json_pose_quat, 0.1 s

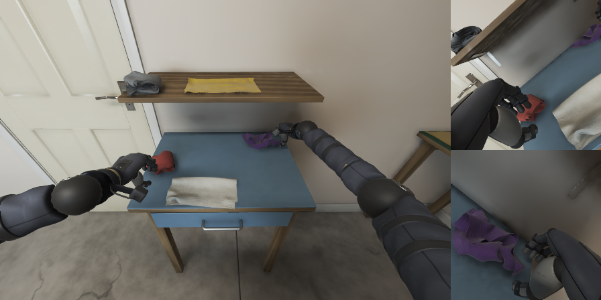R 832 -265 849, 33 2 -94, 94 7 33, 48, tips 15 15 124, 21 78 125, 4 78 125, -13 78 122, -28 81 109. L 515 234 931, 42 -6 -91, -90 13 -42, 28, tips 15 -25 124, 21 -68 125, 4 -69 125, -13 -69 122, -28 -71 109. Base. Head 0 38. Camera 137 0 1329, 79 0 -62, 0 -100 0
{"right": {"position": [0.832, -0.265, 0.849], "rotation": [0.115, 0.670, 0.723, 0.122], "gripper": 0.048, "thumb": [0.015, 0.015, 0.124], "index": [0.021, 0.078, 0.125], "middle": [0.004, 0.078, 0.125], "ring": [-0.013, 0.078, 0.122], "little": [-0.028, 0.081, 0.109]}, "left": {"position": [0.515, 0.234, 0.931], "rotation": [0.141, -0.640, 0.737, -0.165], "gripper": 0.028, "thumb": [0.015, -0.025, 0.124], "index": [0.021, -0.068, 0.125], "middle": [0.004, -0.069, 0.125], "ring": [-0.013, -0.069, 0.122], "little": [-0.028, -0.071, 0.109]}, "base": [0.000, 0.000, 0.000], "head": [-0.001, 0.664]}

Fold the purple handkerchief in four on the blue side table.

{"right": {"position": [0.838, -0.267, 0.836], "rotation": [0.099, 0.674, 0.724, 0.107], "thumb": [0.015, 0.016, 0.124]}, "left": {"gripper": 0.029, "thumb": [0.015, -0.024, 0.124], "ring": [-0.013, -0.068, 0.122], "little": [-0.027, -0.071, 0.109]}, "head": [0.000, 0.663]}
